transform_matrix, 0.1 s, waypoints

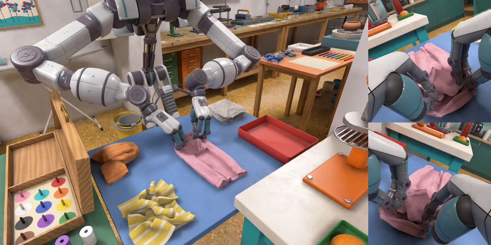R 637 -238 25, 8 26 -96, 99 10 11, 0, tips 24 53 150, 34 70 154, 5 68 153. L 638 -143 26, 8 -26 -96, -99 12 -11, 0, tips 21 -56 149, 34 -62 152, 6 -67 152. Base. Camera 1302 -621 585, -73 46 -51, 55 83 -5
right matrix: -0.121 0.989 0.084 0.637 0.961 0.095 0.261 -0.238 0.250 0.113 -0.962 0.025; gripper: 0.000; thumb: 0.024 0.053 0.150; index: 0.034 0.070 0.154; middle: 0.005 0.068 0.153
left matrix: -0.141 -0.987 0.080 0.638 -0.960 0.116 -0.256 -0.143 0.244 -0.113 -0.963 0.026; gripper: 0.000; thumb: 0.021 -0.056 0.149; index: 0.034 -0.062 0.152; middle: 0.006 -0.067 0.152
base: 0.000 0.000 0.000

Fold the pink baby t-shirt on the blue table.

right matrix: -0.132 0.987 0.088 0.649 0.960 0.105 0.258 -0.239 0.246 0.119 -0.962 0.053; thumb: 0.024 0.067 0.146; index: 0.030 0.058 0.149; middle: 0.006 0.063 0.151
left matrix: -0.132 -0.987 0.090 0.650 -0.960 0.105 -0.260 -0.142 0.247 -0.121 -0.961 0.053; thumb: 0.025 -0.080 0.138; index: 0.029 -0.048 0.145; middle: 0.007 -0.059 0.149
base: 0.000 0.000 0.001
